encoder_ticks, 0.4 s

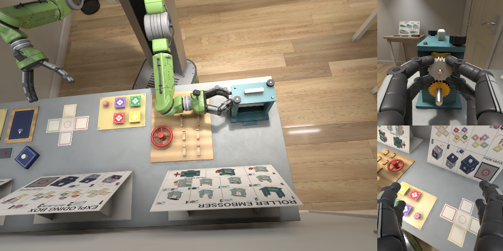R joints -2 -23 64 83 63 -99 81, 567 -45 265, 55 56 -62, 74 -67 5, 126, tips 18 -74 147, 18 74 147, -18 74 147, -18 -74 147. L joints 21 0 38 31 55 110 -15, 370 574 119, -37 93 -1, 93 37 0, 16, tips 20 15 144, 18 -17 145, -18 -17 145, -18 18 145. Torso joints 755. Base. Camera 762 633 918, -29 -21 -94, -31 94 -12
2027,1786,2775,2989,2770,922,2975,126,18,-74,147,18,74,147,-18,74,147,-18,-74,147,2282,2052,2479,2405,2675,3304,1878,16,20,15,144,18,-17,145,-18,-17,145,-18,18,145,755,0,0,2048

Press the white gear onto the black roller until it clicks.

2022,1783,2776,2993,2766,923,2978,126,18,-74,147,18,74,147,-18,74,147,-18,-74,147,2309,2050,2476,2411,2684,3267,1895,1,18,-12,129,22,25,118,-18,24,118,-18,-26,118,755,0,0,2047
